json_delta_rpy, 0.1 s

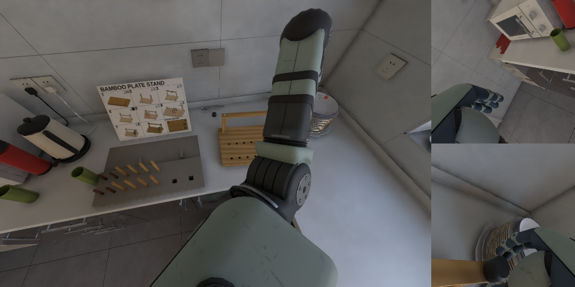R 188 -725 986, -1 0 -100, 12 -99 0, 41, tips 12 12 104, 20 66 105, 5 66 105, -9 34 56. L 410 455 1155, 0 0 -100, -82 -58 -1, 81, tips 13 10 103, 18 -89 104, 3 -89 105, -11 -90 102. Base. Head -48 56. Camera 100 -54 1502, 37 -41 -83, -74 -67 0

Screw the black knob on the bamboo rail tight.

{"right": {"position": {"x": 0.0, "y": -0.2, "z": 0.4}, "rotation": {"roll": 0.0, "pitch": -0.3, "yaw": 10.0}}}
